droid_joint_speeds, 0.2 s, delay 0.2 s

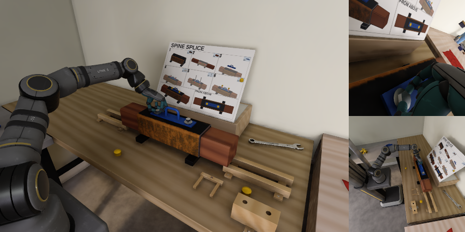R joints -53 63 -72 66 25 69 67, 592 70 951, 0 0 -100, 40 -92 0, 7, tips 14 25 91, 15 51 92, 6 38 52. Torso joints 510. Base. Camera 18 -418 1348, 72 50 -48, 57 -82 -2

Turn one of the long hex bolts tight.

[0.46, -1.04, 0.89, 0.60, 0.14, -1.09, -2.24, 0.84, -0.002, -0.012, 0.000, -0.003, 0.014, 0.000, 0.000, 0.000, 0.000, 0.000, 0.000, 0.000, 0.00]
